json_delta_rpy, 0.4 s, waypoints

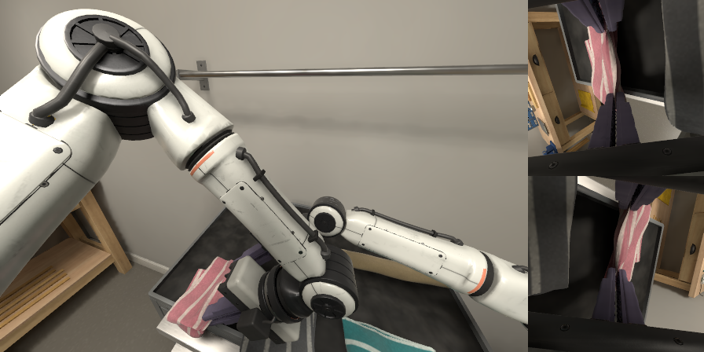R 412 158 999, -8 70 -71, 6 72 70, 4. L 301 164 1005, -1 70 -71, -6 -71 -70, 3. Base. Head 15 28. Camera 158 24 1400, 85 23 -47, 26 -97 0

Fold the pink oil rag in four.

{"right": {"position": {"x": 0.4, "y": -4.5, "z": -6.9}, "rotation": {"roll": 1.0, "pitch": 0.0, "yaw": 0.0}}, "left": {"position": {"x": 0.1, "y": -5.1, "z": -4.8}, "rotation": {"roll": 0.6, "pitch": -0.1, "yaw": 0.0}}, "base": {"forward": 0.0, "left": -0.1, "turn_left": 0.0}}
